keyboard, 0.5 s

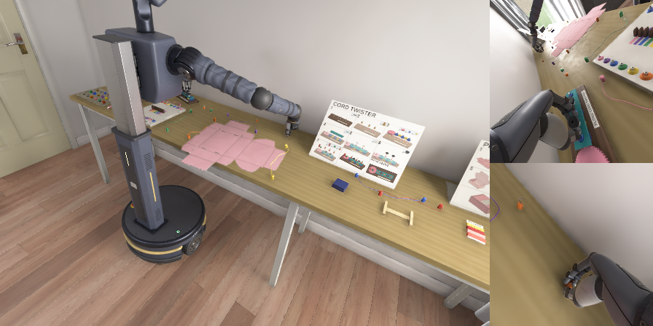R 313 708 1296, 0 100 0, 27 0 96, 5, tips 15 36 124, 24 53 126, 6 57 125, -10 42 59, -22 40 54. L -383 664 1756, 0 100 0, -76 0 65, 19, tips 16 -28 123, 24 -63 125, 6 -63 125, -10 -43 56, -22 -41 51. Base. Camera 723, 5 59 81, 100 -8 0

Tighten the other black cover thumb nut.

R> x5 L> a3 r3 s1 q39 j1 z5 thumb 0 1 0 index 0 -2 0 middle 0 -3 0
